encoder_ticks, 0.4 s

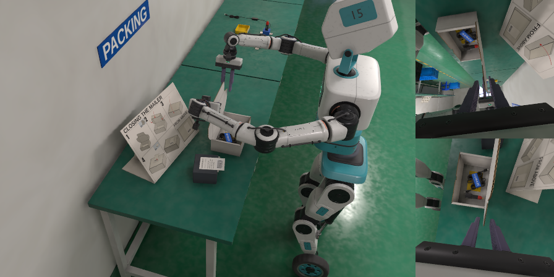R joints 84 24 -69 57 85 -96 -57, 604 -164 197, 0 21 -98, 100 -1 0, 28. L joints 88 32 -83 52 141 -76 104, 607 88 278, -2 -85 -53, 100 -1 -1, 32. Torso joints 387. Base. Camera 242 1422 1341, 21 -70 -68, -96 -28 0
3006,2321,1266,2699,3018,952,1399,28,3044,2414,1101,2643,3652,1184,3226,32,387,0,0,2048

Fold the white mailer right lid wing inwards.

2990,2320,1264,2704,3011,967,1400,28,3035,2406,1102,2655,3646,1205,3231,32,387,0,0,2048
